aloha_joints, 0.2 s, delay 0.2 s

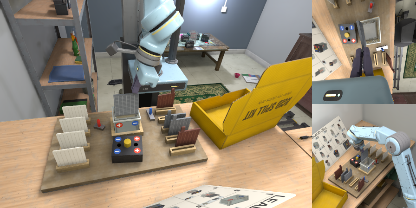R joints 21 26 13 88 -49 77 -110, 574 -172 216, 0 -32 -95, -100 0 0, 4. Torso joints 484. Camera 1003 -245 513, -74 24 -63, 25 97 8
[0.366, 0.462, 0.226, 1.529, -0.848, 1.350, -1.927, 0.06, 0.484]

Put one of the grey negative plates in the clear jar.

[0.364, 0.479, 0.224, 1.563, -0.846, 1.296, -1.886, 0.00, 0.484]
